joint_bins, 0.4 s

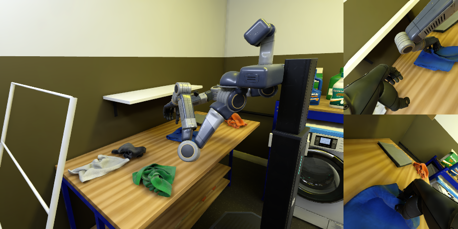R joints -21 81 -99 36 63 -110 137, 543 6 883, 1 -10 -99, 15 -98 10, 4, tips 15 33 125, 21 53 126, 3 52 126, -12 47 122, -28 49 109. L joints 64 47 -44 127 55 -105 9, 413 256 1031, 8 -3 -100, -96 27 -9, 51, tips 15 -14 125, 21 -79 125, 4 -80 126, -12 -79 121, -27 -82 109. Torso joints 570. Base. Camera -323 948 1354, 71 -65 -28, -68 -73 -3

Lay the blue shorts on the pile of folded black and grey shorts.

160 137 127 178 121 135 114 0 128 128 128 128 128 128 128 128 128 128 128 128 128 128 128 128 128 128 128 128 128 128 136 128 128 128 128 128 128 128 128 128 128 128 128 128 128 128 128 128 128 128
